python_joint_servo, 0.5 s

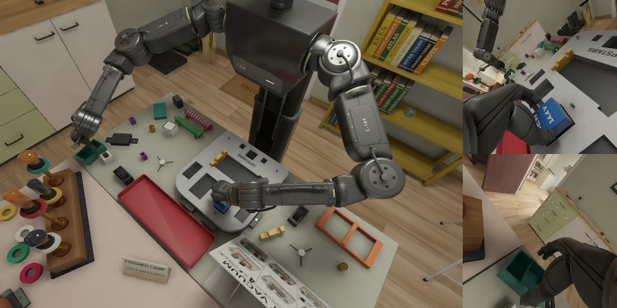R joints 67 41 -91 57 45 -74 107, 602 -427 59, 0 0 -100, 25 -97 0, 70, tips 12 -2 105, 20 81 106, 5 80 105, -8 34 55, -18 33 50. L joints 57 53 -82 105 94 -50 -50, 428 128 92, 0 0 -100, 1 100 0, 40, tips 13 -11 105, 20 -64 105, 5 -64 105, -9 -35 47, -18 -35 43. Torso joints 813. Base. Camera 687 332 813, -46 -34 -82, -64 77 4
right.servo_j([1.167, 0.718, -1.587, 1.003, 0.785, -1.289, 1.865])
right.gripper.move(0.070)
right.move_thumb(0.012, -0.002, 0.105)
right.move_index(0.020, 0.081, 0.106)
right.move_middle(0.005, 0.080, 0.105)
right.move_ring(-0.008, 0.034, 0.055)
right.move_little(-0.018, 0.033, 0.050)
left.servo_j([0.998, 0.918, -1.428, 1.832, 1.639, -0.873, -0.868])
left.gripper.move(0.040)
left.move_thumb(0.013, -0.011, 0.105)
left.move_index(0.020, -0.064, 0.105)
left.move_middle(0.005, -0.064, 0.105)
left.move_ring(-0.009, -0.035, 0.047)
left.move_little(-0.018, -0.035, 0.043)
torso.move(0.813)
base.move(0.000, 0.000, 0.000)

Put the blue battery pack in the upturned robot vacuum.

right.servo_j([1.167, 0.718, -1.587, 1.004, 0.785, -1.290, 1.865])
right.move_little(-0.018, 0.033, 0.049)
left.servo_j([0.989, 0.907, -1.430, 1.814, 1.642, -0.871, -0.888])
left.gripper.move(0.026)
left.move_thumb(0.014, -0.033, 0.100)
left.move_index(0.019, -0.053, 0.103)
left.move_middle(0.005, -0.053, 0.102)
left.move_little(-0.018, -0.034, 0.043)
